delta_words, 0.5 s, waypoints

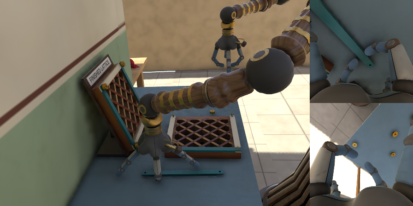R 356 544 1579, 0 100 0, -99 0 16, 32, tips 0 -26 162, 146 0 158, 0 26 163, -146 0 158. L -52 703 897, 0 100 0, 5 0 -100, 33, tips 0 26 162, 146 0 157, 0 -26 162, -146 0 158. Base. Camera 713, -4 42 91, 100 9 0

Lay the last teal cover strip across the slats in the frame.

R near 1 tipaway 0 close 1t500500500i500500500m501500500r500500500 L right 40 up 52 near 5 close 1t500500500i500500500m500500500r501500500 B500500500
